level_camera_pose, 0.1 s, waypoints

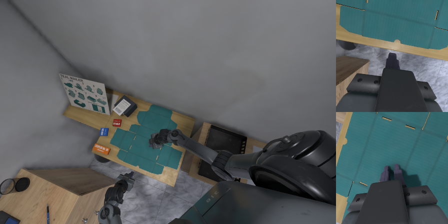R -120 968 135, -48 87 -9, -19 0 98, 16. L -232 955 -59, 14 91 38, 94 -1 -33, 0. Base. Head -37 69. Camera 988, 0 93 36, 100 0 0
R470742284452587491481500598016 L442739235514591538594499467000 B500500500 E500500

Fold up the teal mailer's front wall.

R470743283453588491481500598016 L456740223517588545594500465000
